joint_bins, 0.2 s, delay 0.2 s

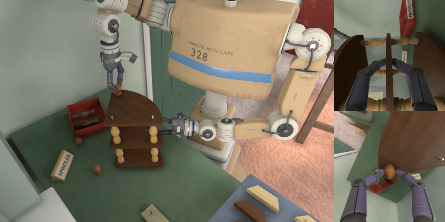R joints 128 46 -105 126 -85 28 154, 315 -294 292, 0 1 -100, 97 23 0, 21, tips 0 -18 146, 0 19 146. L joints 17 6 -72 85 3 5 17, 303 -180 137, 36 -93 1, 0 0 -100, 6, tips 0 11 145, 0 -11 146. Torso joints 512. Base. Camera 870 202 802, -67 -35 -66, -46 89 0

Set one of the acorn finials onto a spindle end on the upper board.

128 128 128 128 128 128 128 61 128 124 128 128 132 128 128 128 128 128 128 128 128 0 128 128 128 128 128 128 128 128 128 128
